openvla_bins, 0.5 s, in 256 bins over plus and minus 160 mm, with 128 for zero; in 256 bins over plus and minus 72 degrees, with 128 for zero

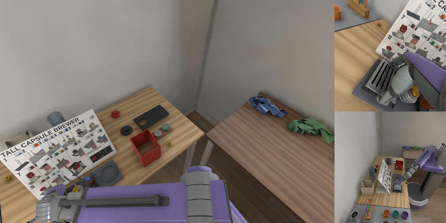R -507 423 750, -5 71 70, -63 -56 53, 91, tips 16 -8 122, 21 98 121, 4 97 123, -12 97 120, -28 92 103. Base. Camera 894, 0 -66 -75

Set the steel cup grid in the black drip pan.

128 134 131 132 129 127 207 127 129 129 129 129 127 128 128 128 128 128 128 128 128 128 128 128 128
